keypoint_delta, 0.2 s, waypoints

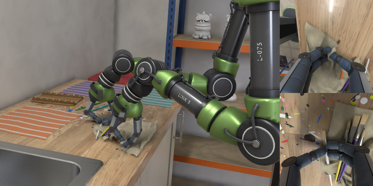R -114 418 1075, 2 100 -1, 100 -2 -5, 0, tips 0 -8 128, 12 8 130, -12 9 131. L -17 405 902, 4 100 7, -97 3 25, 0, tips 0 14 143, 12 3 144, -12 4 145. Base. Camera 1330, 1 27 96, 100 -5 0

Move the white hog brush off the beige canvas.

R500498502495500500504500499t500502499i500497499m500498499 L500501500495500501504500499t500483492i500512494m500513492 B500500500
